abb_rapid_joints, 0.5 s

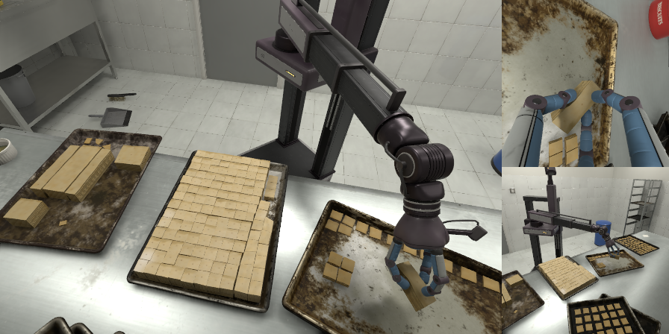R joints -67 193 193 0 -54 60, 431 893 106, 23 54 -81, 95 3 30, 29, tips 0 -24 147, 16 10 145, -20 14 146. Torso joints 645. Camera 834 872 647, -39 -57 -72, -84 55 2
MoveAbsJ [-66.9,192.6,192.6,-0.1,-53.7,60.0], vmax, fine, tool0;
g_MoveTo 28.9;
Set_thumb [0.0,-23.9,146.6];
Set_index [16.5,9.7,145.4];
Set_middle [-20.1,13.8,146.5];
Set_torso [644.5];

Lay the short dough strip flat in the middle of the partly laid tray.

MoveAbsJ [-66.9,193.5,193.5,-0.1,-54.1,60.0], vmax, fine, tool0;
g_MoveTo 14.2;
Set_thumb [0.0,-19.5,145.0];
Set_index [16.3,9.8,145.4];
Set_middle [-15.9,9.2,144.6];
Set_torso [592.2];
